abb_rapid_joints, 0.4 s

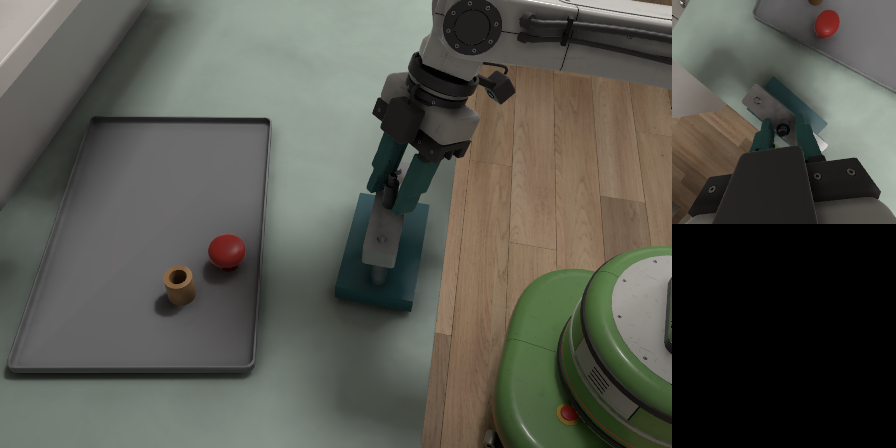R joints -136 86 92 129 -69 -78 -53, 456 368 114, 17 30 -94, 86 -51 -1, 32. Torso joints 467. Base. Camera 351 860 647, 21 -61 -76, -93 -35 2
MoveAbsJ [-136.4,85.8,92.5,128.9,-68.8,-78.5,-53.3], vmax, fine, tool0;
g_MoveTo 32.0;
Set_torso [466.8];
Set_base [0.0,0.0,0.0];

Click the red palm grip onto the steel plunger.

MoveAbsJ [-136.5,88.7,86.6,128.5,-75.4,-80.5,-51.9], vmax, fine, tool0;
Set_base [0.2,0.0,0.0];
